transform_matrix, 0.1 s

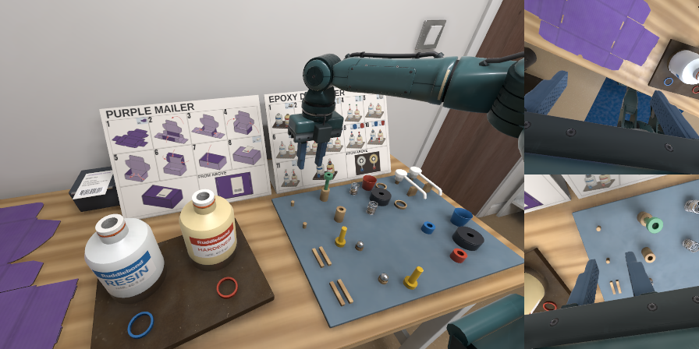R 535 -296 167, 1 0 -100, -6 -100 0, 37. L 412 442 423, 0 0 -100, 16 -99 0, 110. Base. Head -19 36. Camera 112 -28 489, 76 -26 -59, -32 -95 0
right matrix: 0.998 -0.059 0.005 0.535 -0.059 -0.998 0.001 -0.296 0.005 -0.001 -1.000 0.167; gripper: 0.037
left matrix: 0.987 0.163 -0.004 0.412 0.163 -0.987 0.000 0.442 -0.004 -0.001 -1.000 0.423; gripper: 0.110
base: 0.000 0.000 0.000
head: -0.328 0.637

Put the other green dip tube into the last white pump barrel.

right matrix: 0.997 -0.073 0.009 0.543 -0.073 -0.997 0.003 -0.338 0.009 -0.003 -1.000 0.155
head: -0.326 0.636
